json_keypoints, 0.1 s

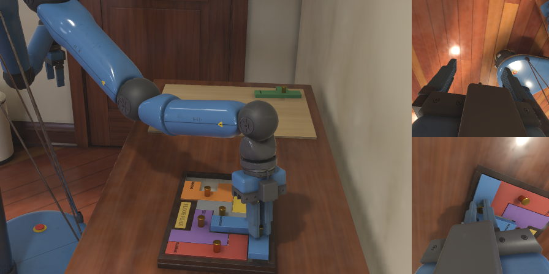R 231 -851 801, -3 -14 -99, -98 21 0, 15. L 325 486 693, 0 0 -100, 0 -100 0, 94. Base. Camera -372 -1491 1424, 53 73 -44, 81 -58 2
{"right": {"points": [234.7, -834.0, 919.9, 248.4, -854.6, 801.2, 214.5, -847.4, 801.1]}, "left": {"points": [324.8, 486.2, 812.9, 324.9, 429.2, 692.9, 324.8, 543.2, 693.0]}, "base": [0.0, 0.0, 0.000]}

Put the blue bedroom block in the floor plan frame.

{"right": {"points": [235.0, -834.3, 914.6, 240.6, -852.6, 795.7, 221.1, -848.4, 795.8]}, "left": {"points": [324.9, 486.4, 812.8, 325.0, 429.4, 692.8, 324.9, 543.4, 692.8]}, "base": [-0.1, 0.1, 0.000]}
